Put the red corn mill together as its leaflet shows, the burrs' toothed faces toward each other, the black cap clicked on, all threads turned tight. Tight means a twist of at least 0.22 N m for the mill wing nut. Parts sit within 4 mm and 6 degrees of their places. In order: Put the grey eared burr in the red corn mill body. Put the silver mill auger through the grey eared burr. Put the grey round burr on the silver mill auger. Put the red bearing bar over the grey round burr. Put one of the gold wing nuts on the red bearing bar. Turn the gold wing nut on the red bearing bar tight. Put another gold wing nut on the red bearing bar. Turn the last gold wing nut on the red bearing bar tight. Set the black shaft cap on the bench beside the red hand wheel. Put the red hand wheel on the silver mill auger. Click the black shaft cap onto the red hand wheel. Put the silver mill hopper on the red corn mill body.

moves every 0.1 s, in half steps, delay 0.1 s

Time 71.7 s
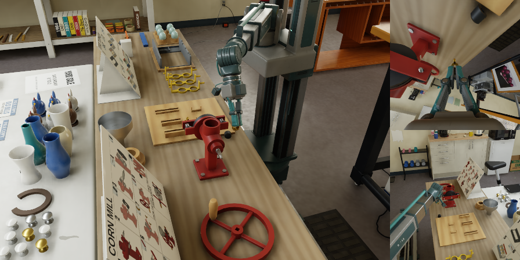C535 R536664497512583446577527558003e538618551

R423466568433528453500
R422468549436526458500
R431470526445524464500
R451478499459518474500
R476486478475510483500
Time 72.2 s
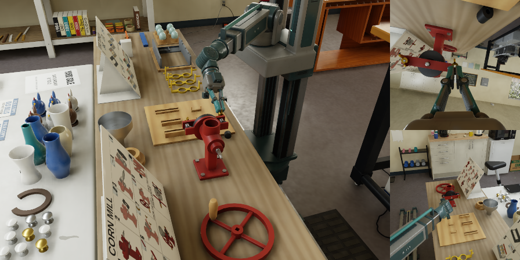C535 R521657510519542411594520529003e525631581

R493494471
R502498477
hold
hold
hold
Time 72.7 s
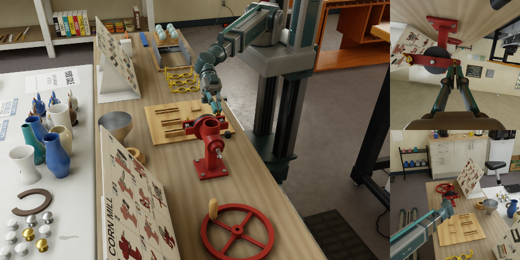C535 R519656506518534407595517525003e522635580

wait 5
R502498492500502500500
R506498484
R506498479
R507500481
R504500485
R504500488501500497500
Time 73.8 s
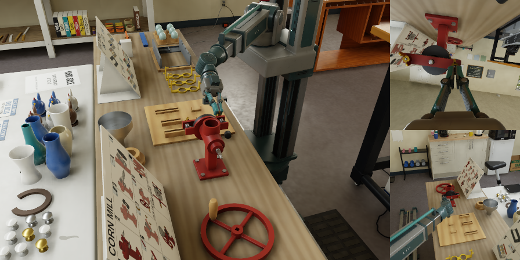C535 R520655503517534407596517524003e523634578

R501500490503500486500
R498500494506500472500
R495500496511500455500
R494500494515500442500
R494500494515500442500
